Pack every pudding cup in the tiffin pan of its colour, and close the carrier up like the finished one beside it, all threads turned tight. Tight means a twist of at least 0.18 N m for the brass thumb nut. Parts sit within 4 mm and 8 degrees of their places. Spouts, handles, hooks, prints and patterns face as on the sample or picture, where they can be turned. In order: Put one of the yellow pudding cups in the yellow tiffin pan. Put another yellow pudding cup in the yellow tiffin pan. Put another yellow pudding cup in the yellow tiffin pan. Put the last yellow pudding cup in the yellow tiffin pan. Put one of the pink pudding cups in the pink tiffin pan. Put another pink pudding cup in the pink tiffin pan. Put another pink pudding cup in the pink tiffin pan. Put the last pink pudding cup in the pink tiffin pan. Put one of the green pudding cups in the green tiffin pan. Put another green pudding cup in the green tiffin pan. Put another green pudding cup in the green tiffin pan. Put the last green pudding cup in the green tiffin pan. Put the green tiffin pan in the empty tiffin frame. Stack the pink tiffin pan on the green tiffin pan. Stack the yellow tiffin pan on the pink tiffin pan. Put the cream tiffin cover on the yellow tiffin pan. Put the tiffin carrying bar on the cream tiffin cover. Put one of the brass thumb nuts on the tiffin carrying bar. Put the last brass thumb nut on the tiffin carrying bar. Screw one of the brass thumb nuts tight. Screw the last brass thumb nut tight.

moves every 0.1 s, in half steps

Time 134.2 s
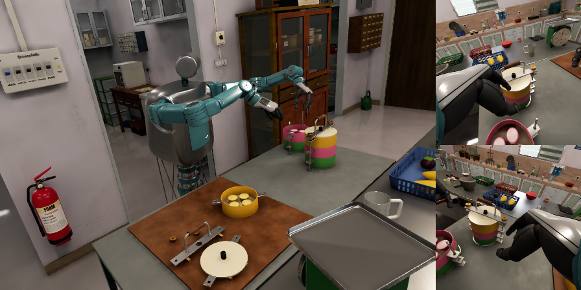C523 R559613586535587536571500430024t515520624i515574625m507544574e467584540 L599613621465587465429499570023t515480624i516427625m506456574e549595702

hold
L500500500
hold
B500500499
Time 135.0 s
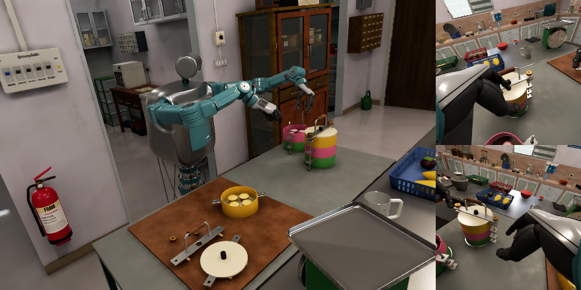C523 R556613576537587534566500425024t515520624i515574625m507544574e462584536 L598613608463587467433500574023t515480624i516427625m506456574e554595692

B519498441
L501500498 B522498433
B523498429
B523498428
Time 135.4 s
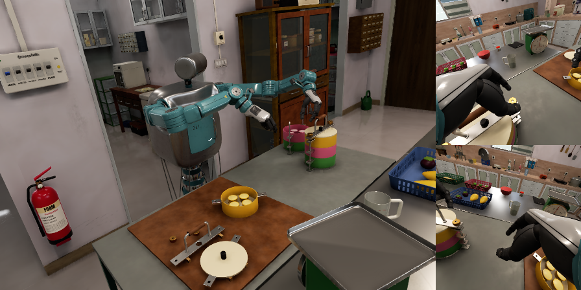C523 R545613546543587526550501414024t515520624i515574625m507544574e445584526 L592613569456586475450500586023t515480624i516427625m506456574e566595661

B522498431
B520498437
B517499445
B514499455
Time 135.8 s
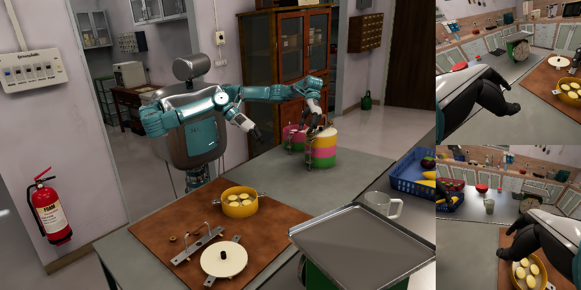C523 R528613519547586517533501405024t515520624i515574625m507544574e426584519 L579613533453587484468500595023t515480624i516427625m506456574e571595628

R501500503499500502500 B510499469
B505500484
hold
hold
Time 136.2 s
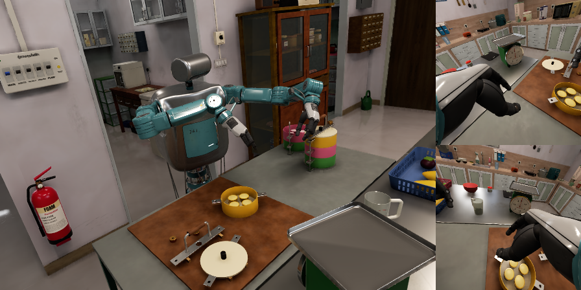C523 R522613512548587514527501404024t515520624i515574625m507544574e421584518 L574613523452587487474500596023t515480624i516427625m506456574e572595618

hold
hold
hold
hold
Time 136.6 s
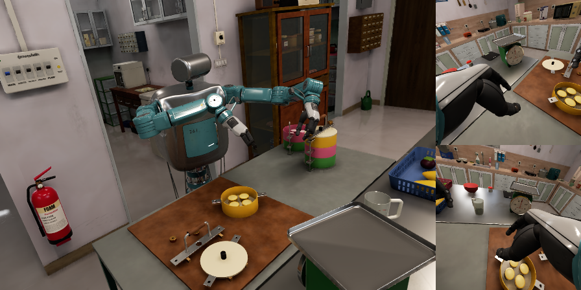C523 R522613512548587514527501404024t515520624i515574625m507544574e421584518 L574613523452587487473500596023t515480624i516427625m506456574e572595618

R480522495500502500500 L480522491500502500500
R457548487500506500500 L456548480500506500500
R437572478500508500500 L433572468500508500500
R424584475500508500500 L421582464500508500500
